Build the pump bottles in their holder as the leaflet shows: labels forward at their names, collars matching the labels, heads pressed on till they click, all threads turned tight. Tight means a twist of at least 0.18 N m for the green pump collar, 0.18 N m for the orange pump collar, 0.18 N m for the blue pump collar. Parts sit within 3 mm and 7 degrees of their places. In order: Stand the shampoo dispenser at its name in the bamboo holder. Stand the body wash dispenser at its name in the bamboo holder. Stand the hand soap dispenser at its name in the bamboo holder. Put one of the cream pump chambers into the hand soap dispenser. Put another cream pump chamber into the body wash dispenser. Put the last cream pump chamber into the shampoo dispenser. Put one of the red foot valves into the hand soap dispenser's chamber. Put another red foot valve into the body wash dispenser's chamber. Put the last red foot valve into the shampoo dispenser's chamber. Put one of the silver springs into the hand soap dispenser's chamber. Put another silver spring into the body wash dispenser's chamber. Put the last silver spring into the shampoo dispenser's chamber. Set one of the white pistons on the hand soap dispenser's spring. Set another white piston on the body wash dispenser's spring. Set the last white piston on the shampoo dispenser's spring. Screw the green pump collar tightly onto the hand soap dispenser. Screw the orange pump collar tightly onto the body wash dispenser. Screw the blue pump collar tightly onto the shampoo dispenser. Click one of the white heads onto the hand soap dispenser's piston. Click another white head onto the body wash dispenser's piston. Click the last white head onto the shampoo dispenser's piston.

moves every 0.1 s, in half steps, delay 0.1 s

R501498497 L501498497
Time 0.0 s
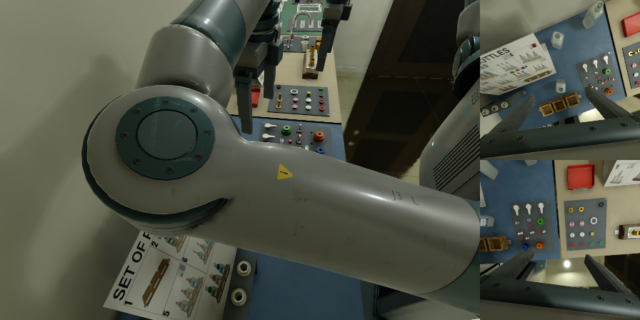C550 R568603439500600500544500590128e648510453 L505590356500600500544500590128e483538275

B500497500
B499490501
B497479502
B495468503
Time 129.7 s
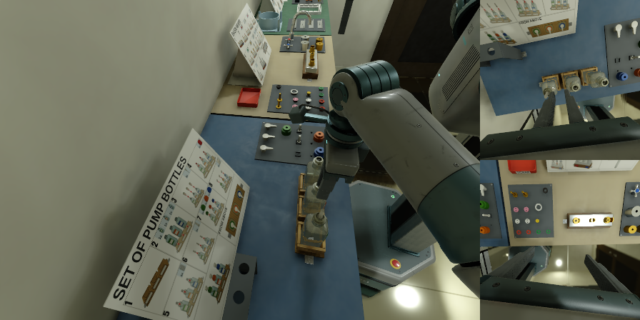C550 R606603507500600500538500592128e685510526 L539620320500600500527500596024e570567240

L517518628e398476594
L518520626e402478606
L518524626
L515530625
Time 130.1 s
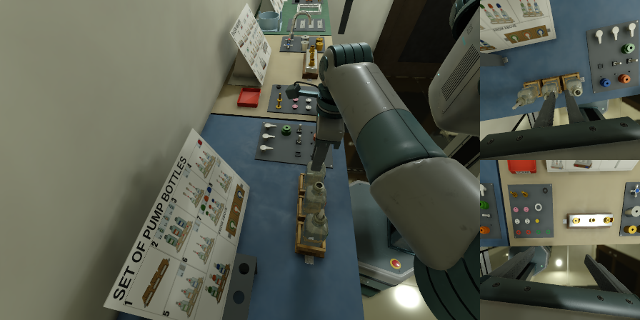C550 R606603507500600500538500592128e685510526 L542624343500600499527501596024e552562256

L515536625
L515540623
L514546621e436510623
L515552616
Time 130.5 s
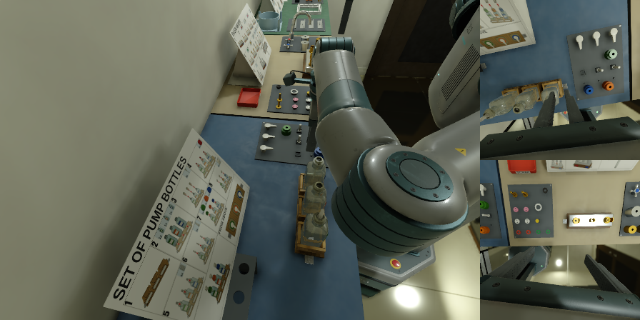C550 R606603507500600500538500592128e685510526 L544630365500600499527501596024e537562278

L514558613
L513564611
L513568609
L512572607
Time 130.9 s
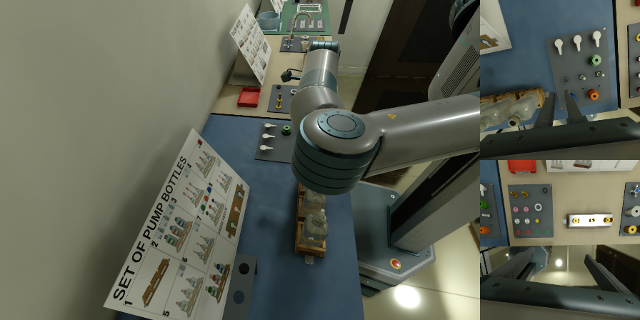C550 R606603507500600500538500592128e685510526 L547641385501600499527501596024e528566301

L511574597e485548604
L509580583e491552592
L507580558e497548568
L503574530
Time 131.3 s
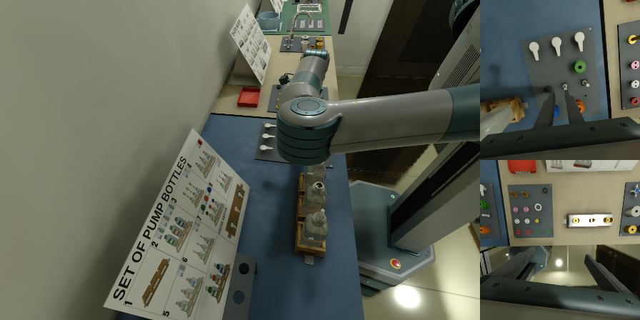C550 R606603507500600500538500592128e685510526 L549655402501600499527501596024e524574320

L500554508
L500530500
L499512498
hold
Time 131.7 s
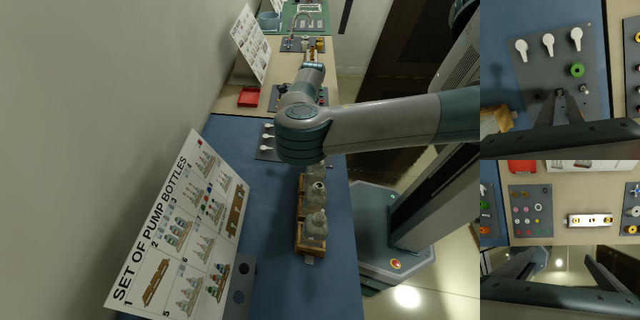C550 R606603507500600500538500592128e685510526 L549664405500600500527500596024e524581325

hold
hold
hold
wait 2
L501498496
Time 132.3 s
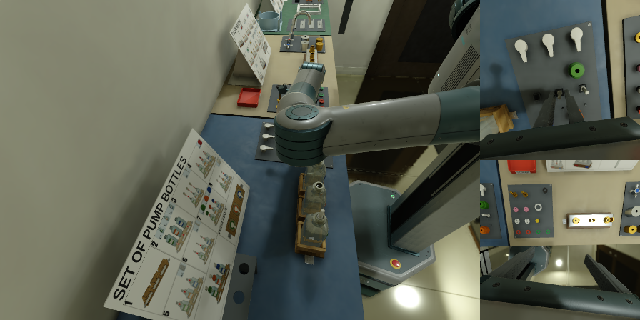C550 R606603507500600500538500592128e685510526 L549664405500600500527500596024e524581325

hold
hold
hold
L501498498500500500476
hold
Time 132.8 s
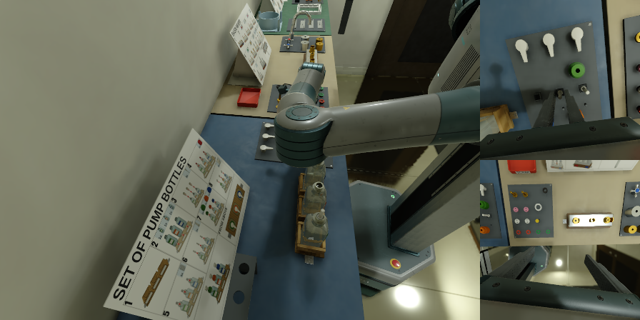C550 R606603507500600500538500592128e685510526 L549664405500600500527500596022e524581325

hold
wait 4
L501496498
L501490498
L501470496
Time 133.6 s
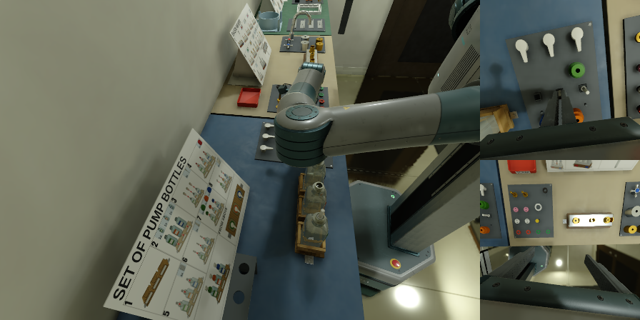C550 R606603507500600500538500592128e685510526 L549664405500600500527500596007e524581325

L500448492
L498424473
L498410451
L497408426
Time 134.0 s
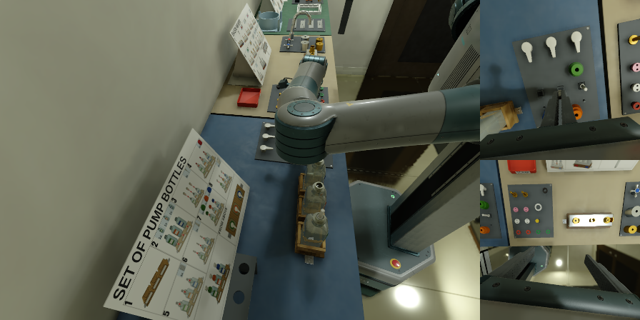C550 R606603507500600500538500592128e685510526 L548656403500600500527500596007e524576323

L495414410
L494420400
L495424397e526450390
L495426395e533458390
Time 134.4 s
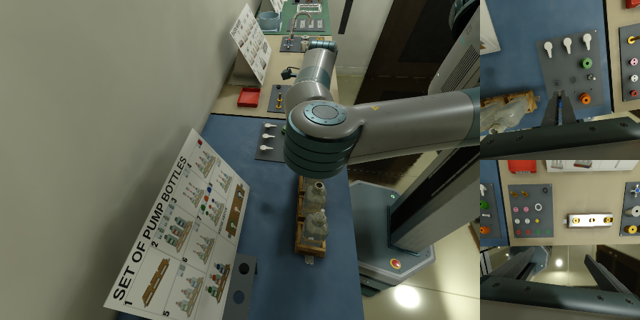C550 R606603507500600500538500592128e685510526 L547639387500600501527499596007e528565302

L495428395e539462391
L493432392e546472387
L495436389e552478387
L494442385e560488385
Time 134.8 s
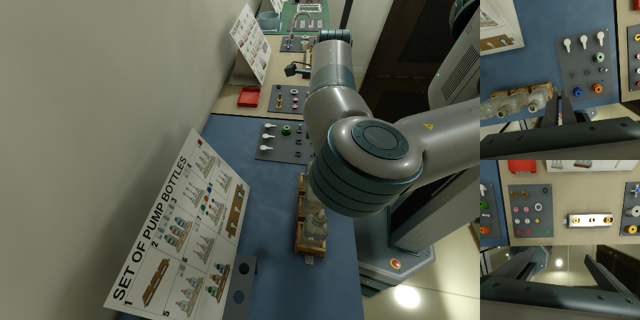C550 R606603507500600500538500592128e685510526 L546627368500600501527500596007e536559281

L493448383e567494387
L493456381e573504387
L493462381e577510394
L494468387e578514402
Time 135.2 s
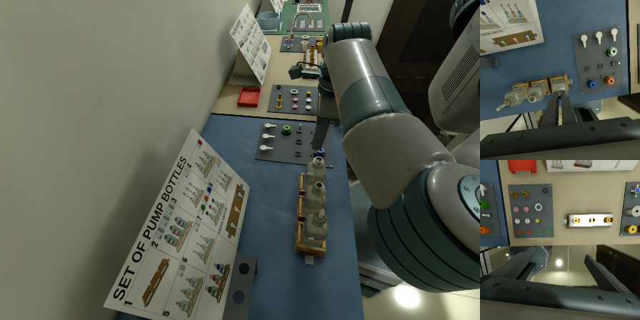C550 R606603507500600500538500592128e685510526 L544618348500600501527499596007e549559261

L495478397e573516416
L496496422
L496514445
L498518471
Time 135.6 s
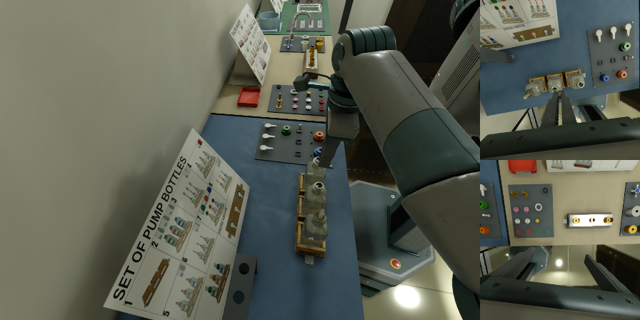C550 R606603507500600500538500592128e685510526 L543615331500600501527499596007e560562248

L500512487
L501504498
hold
hold
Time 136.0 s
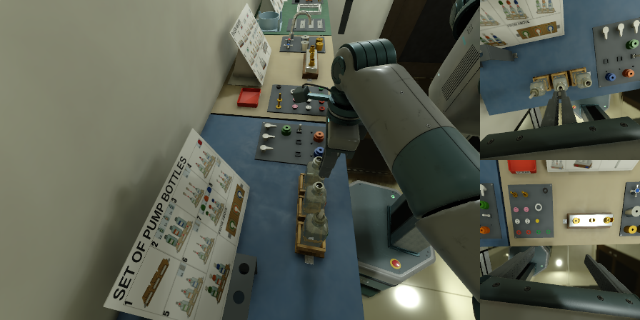C550 R606603507500600500538500592128e685510526 L543617329500600500527500596007e561563247

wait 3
L502498501
L503498503
hold
hold
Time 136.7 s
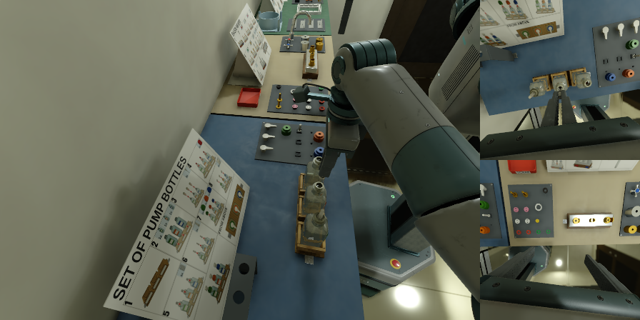C550 R606603507500600500538500592128e685510526 L543617329500600500527500596007e561563248

hold
L502520499
L502540501
L502550501
L502542499
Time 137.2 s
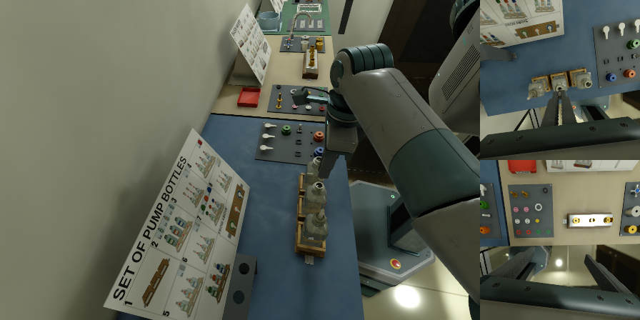C550 R606603507500600500538500592128e685510526 L543622330500600500527500596007e561565247

L502532499
L504524499
L502516499
hold
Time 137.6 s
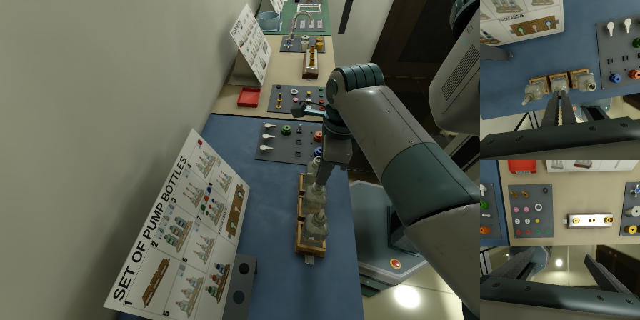C550 R606603507500600500538500592128e685510526 L543628329500600500527500596007e561567247

hold
hold
L502498499500498500517
hold
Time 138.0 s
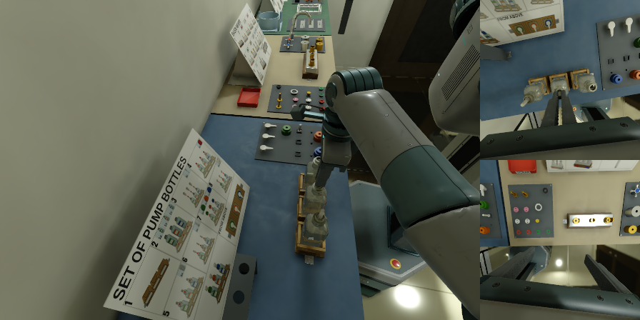C550 R606603507500600500538500592128e685510526 L543628329500600500527500596007e561567247

hold
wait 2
L502496499
L502490501
L503470503
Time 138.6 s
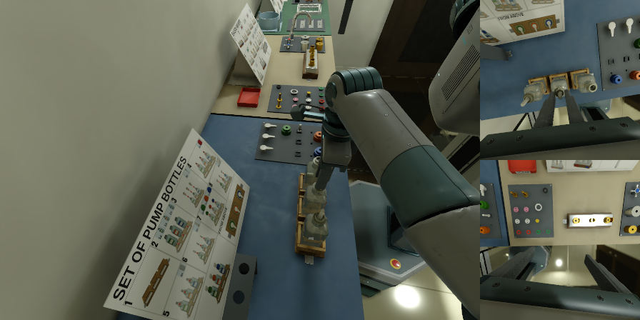C550 R606603507500600500538500592128e685510526 L543628329500600500526500597024e561567247

L503452510
L505450530e474472524
L507462554
L511488586
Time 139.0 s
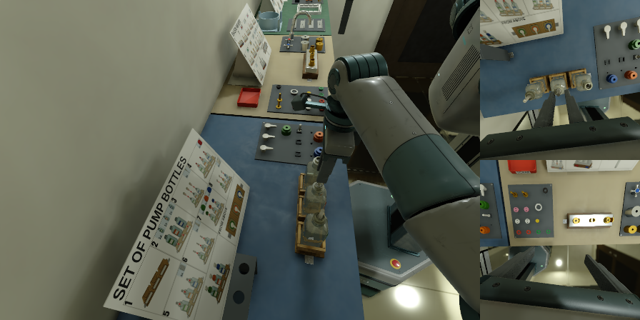C550 R606603507500600500538500592128e685510526 L543622331500600500526500597024e560564249

L513510611
L516528625
L516536627e414492625
L515542625e422498627
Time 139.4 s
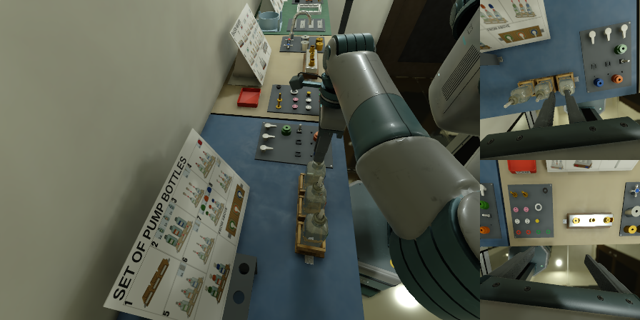C550 R606603507500600500538500592128e685510526 L545622349500600499526501597024e546561265

L515546625e430506633
L515550623e439518632
L514552621e447526634
L514556621e456526629
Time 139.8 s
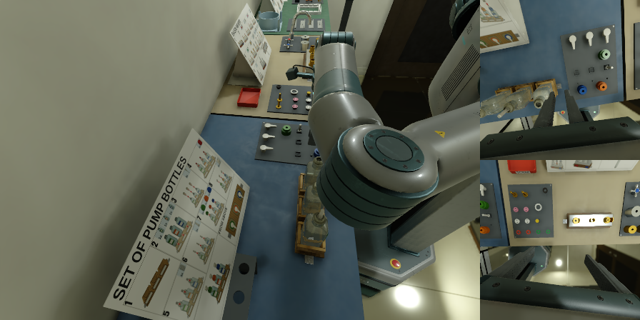C550 R606603507500600500538500592128e685510526 L547630371500600499526501597024e532561288

L514556621
L514558621
L514556619
L514558619
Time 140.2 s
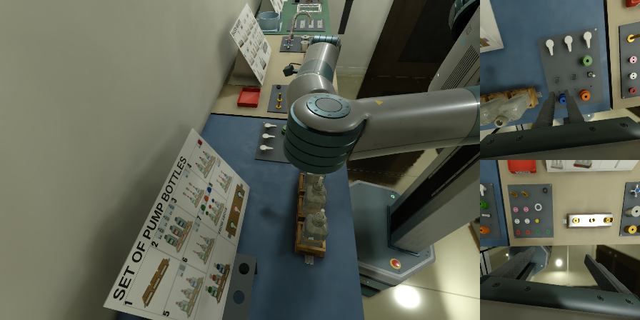C550 R606603507500600500538500592128e685510526 L550642396501600499526501597024e525568318

L511558618
L509566604
L508572585
L505574553
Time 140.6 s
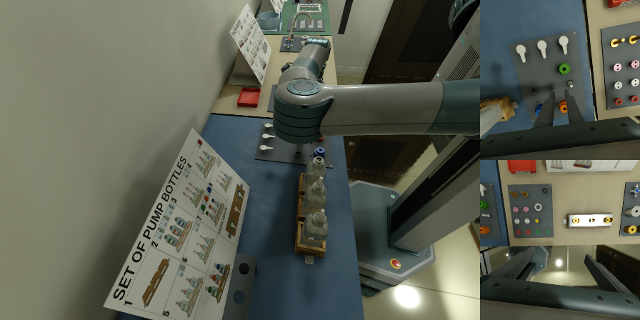C550 R606603507500600500538500592128e685510526 L552653416501600499526501597024e525576338

L503566524
L499544504
L499522496
L499506496
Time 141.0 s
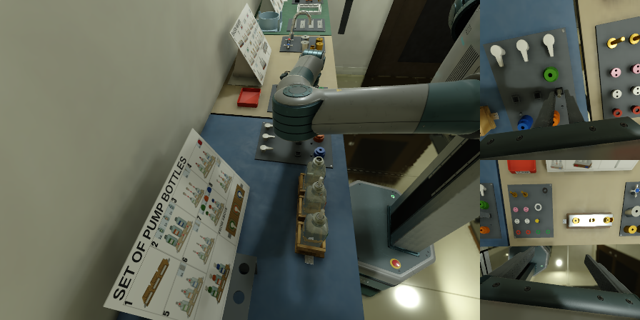C550 R606603507500600500538500592128e685510526 L553663421501600499526501597024e525582342

hold
hold
hold
hold
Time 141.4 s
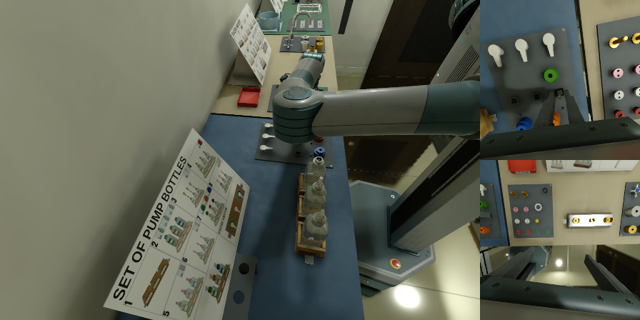C550 R606603507500600500538500592128e685510526 L552664421500600500526500597024e525582342

hold
hold
hold
L501498496
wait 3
L499498498501500502476
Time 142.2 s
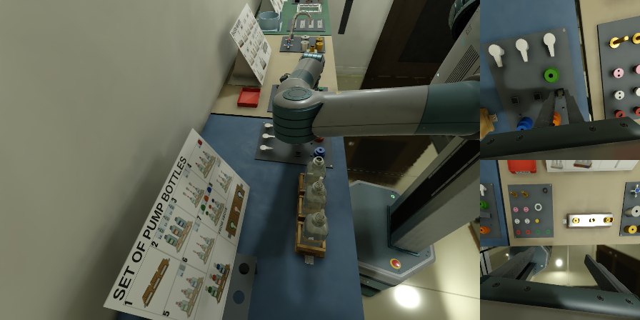C550 R606603507500600500538500592128e685510526 L552664420500600500526500597024e525582341

Le500494500
L501498498
hold
hold
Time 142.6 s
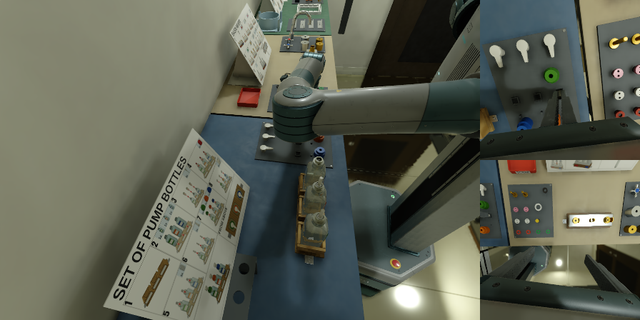C550 R606603507500600500538500592128e685509526 L552664420500600500526500597007e525581341

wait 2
L501494498
L501488498
L501468496
L500446492
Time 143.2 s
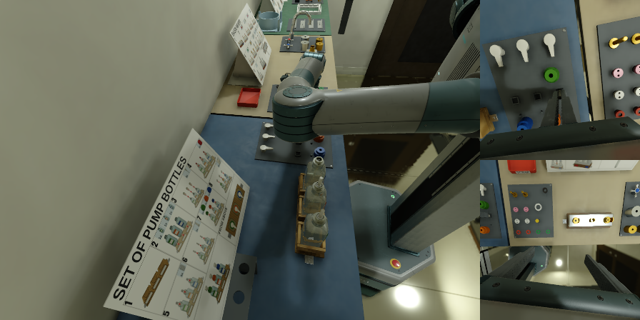C550 R606603507500600500538500592128e685509526 L552663420500600500526500597007e525581341

L499422469
L500412442
L496414414
L496424395
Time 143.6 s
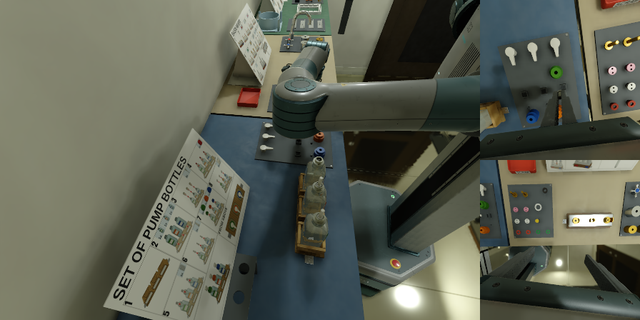C550 R606604507500600500538500592128e685509526 L552652416499600500526500597007e524574336

L496432387e504452386
L496434385
L496434385
L496434385
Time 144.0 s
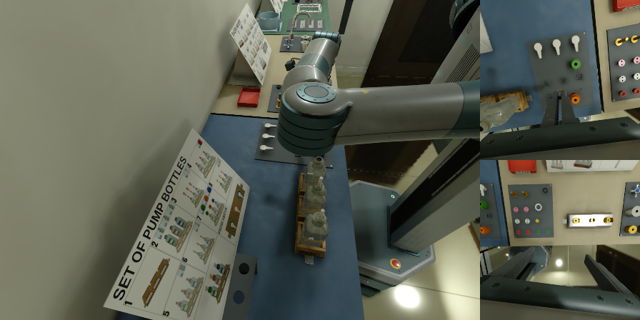C550 R606603507500600500538500592128e685510526 L551639398499600501526499597007e525565317

L495436383
L495436383
L495436383e547472376
L496436385e554472378
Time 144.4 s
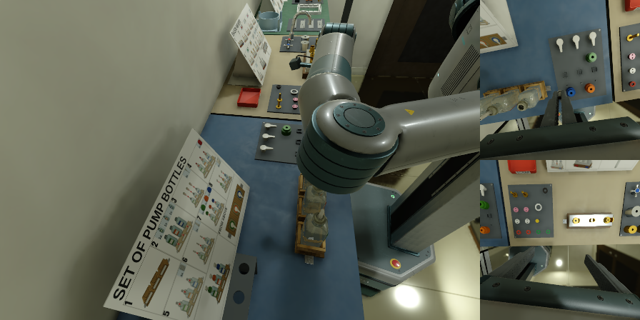C550 R606603507500600500538500592128e685510526 L550626375499600501526499597007e532558289

L495438391
L497448403
L499472423
L498498444
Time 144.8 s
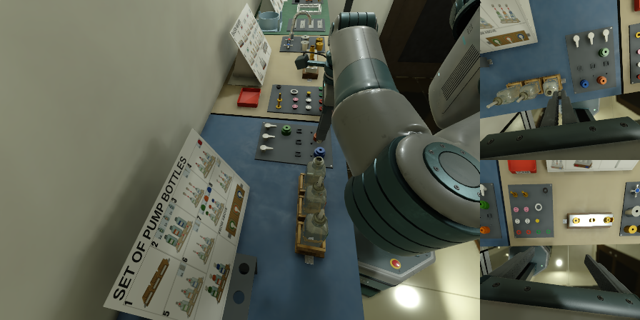C550 R606603507500600500538500592128e685510526 L549616357499600501526499597007e542556271

L499510469
hold
hold
L502500499
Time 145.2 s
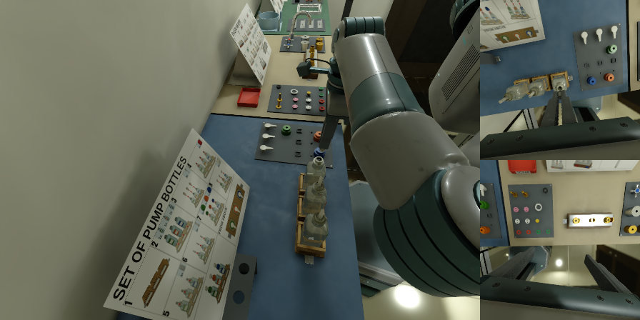C550 R606603507500600500538500592128e685510526 L548617351500600500526500597007e544558267

hold
hold
hold
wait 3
L502520499
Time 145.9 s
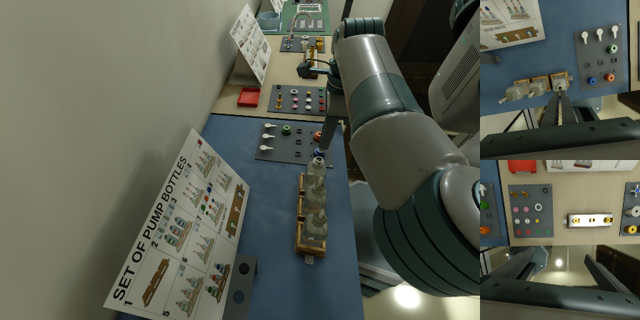C550 R606603507500600500538500592128e685510526 L548617351499600500526500597007e544558267

L502540499
L502550499
L502544499
L504534499
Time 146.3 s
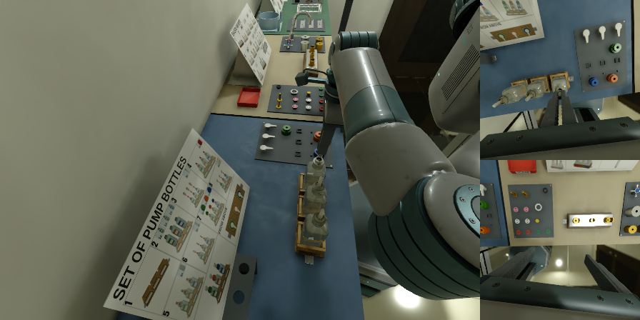C550 R606603507500600500538500592128e685510526 L548624351500600500526500597007e544561267

L504526499
hold
L502506499
hold
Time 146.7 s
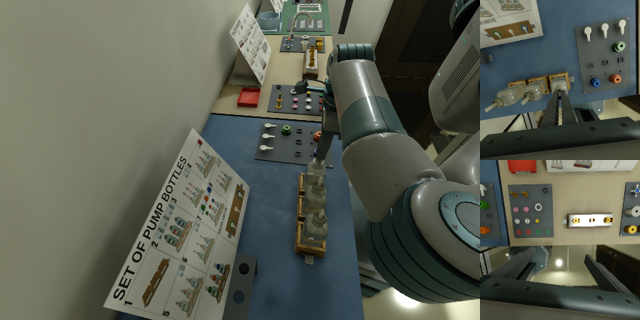C550 R606603507500600500538500592128e685510526 L548628351499600500526500597007e544564267

hold
hold
L502498499500502500517
hold
hold
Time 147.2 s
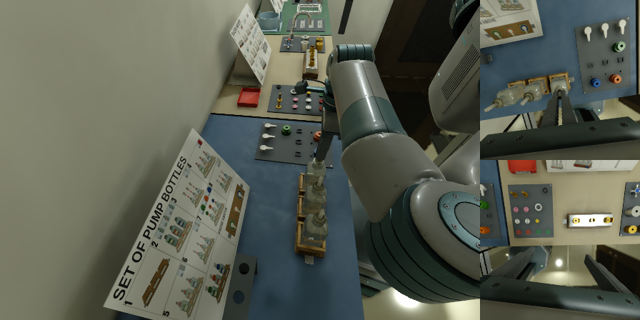C550 R606603507500600500538500592128e685510526 L548629352500600500527500596024e544564267

hold
L501496498
L501494498
L500482500500496500500e500488500
L501464504500492500500e499476502
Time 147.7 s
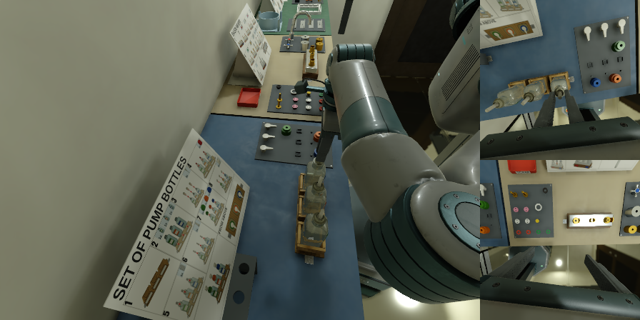C550 R606603507500600500538500592128e685510526 L548628351500600500527500596024e544563267

L500452515500482500500
L497452532500468500500
L493472556500448500500
L490498580500430500500
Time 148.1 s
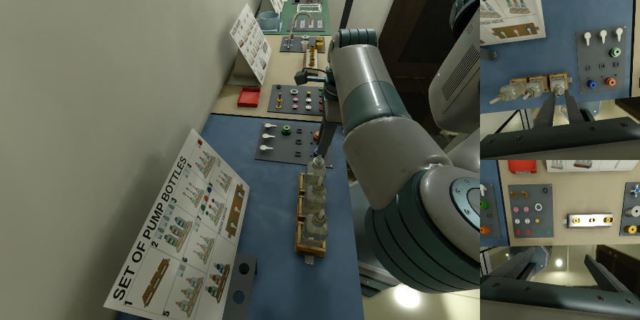C550 R606603507500600500538500592128e685510526 L548621354500600500517500599024e543559269

L488522595500414500500e449486598
L487536600500404500500
L489542597502398501500
L489546593502394501500
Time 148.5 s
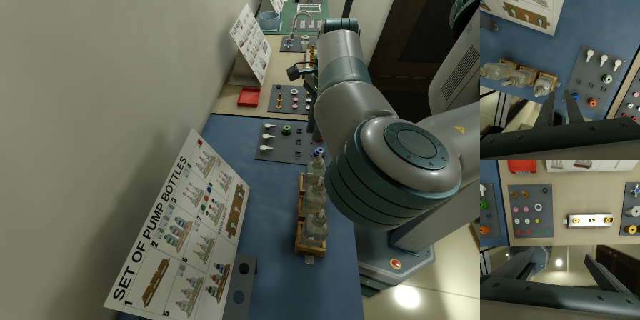C550 R606603507500600500538500592128e685510526 L545624371500600499462501592024e532556290

L489548591502394501500
L486548589502394501500e473514593
L489548591502396501500
L487548591501394502500
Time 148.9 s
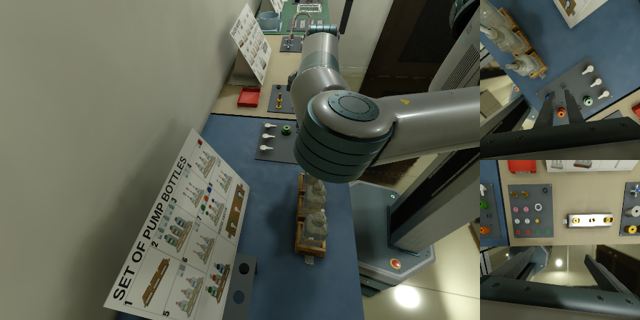C550 R606603507500600500538500592128e685510526 L543633388500600499414501550024e527559307

L489550591501394502500
L486550594501394502500
L486552596503398503500e492530594
L487554598503404503500e496530595
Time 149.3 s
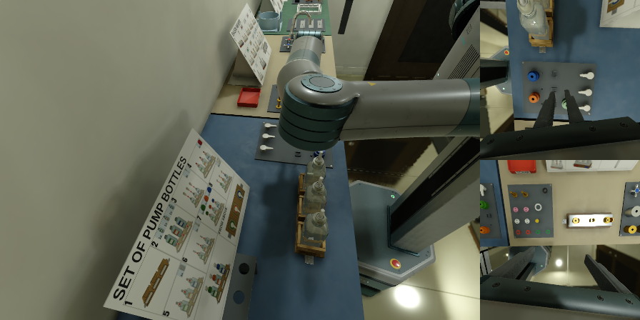C550 R606603507500600500538500592128e685510526 L541641402501600499400501496024e525563320

L490554586503418503500
L492552567502438501500
L495542539502462501500
L496528516502482501500
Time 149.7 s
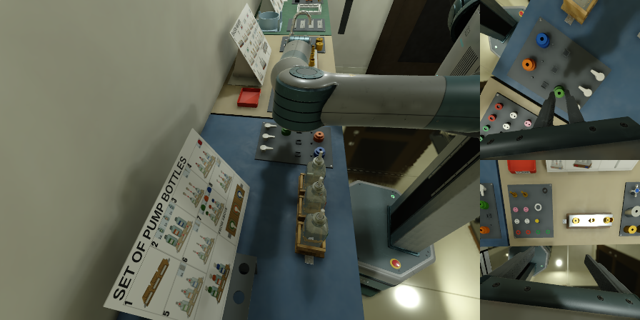C550 R606603508500600500538500592128e685511525 L539652419500600499417500444024e525569338

hold
hold
L501498498500500500500
hold
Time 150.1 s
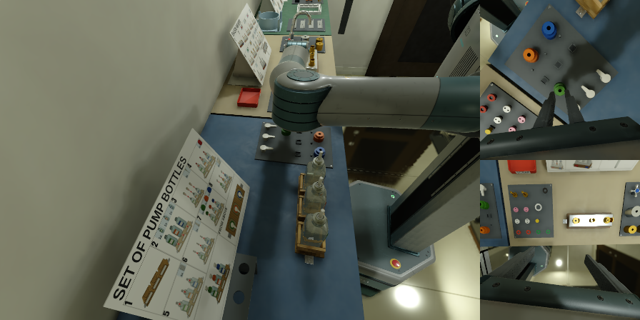C550 R606603507500600500538500592128e685511525 L538654421500600500420500440024e525570338

hold
hold
hold
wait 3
L503528495500500500530
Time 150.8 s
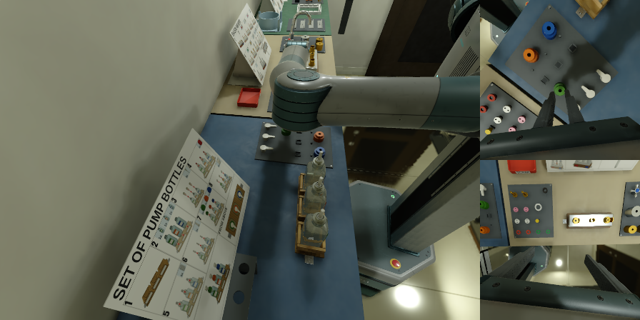C550 R606603507500600500538500592128e685511525 L539654421500600500420500440024e525570338

L503556495
L503572495
L501566496
L501544498
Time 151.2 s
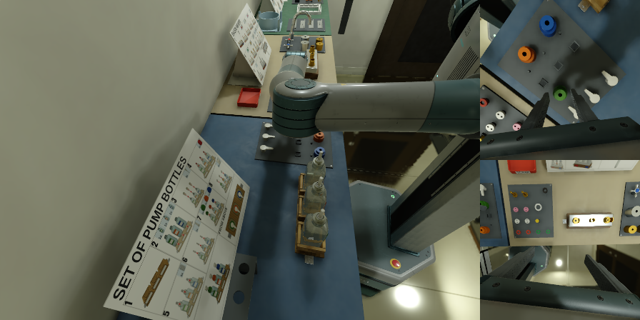C550 R606603507500600500538500592128e685511525 L539665420500600499420500440054e525577339

L501522498
L501506498
hold
hold
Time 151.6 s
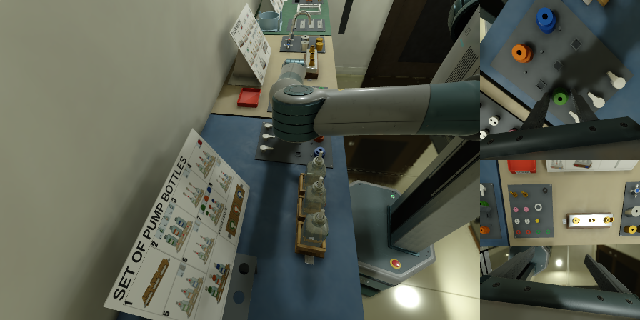C550 R606603507500600500538500592128e685511525 L539668420500600500420500440054e525579339

hold
L501498498500500500460
L501498498500500500460
L501498498501500502460
L501498498502500501490
L501498498502500499490
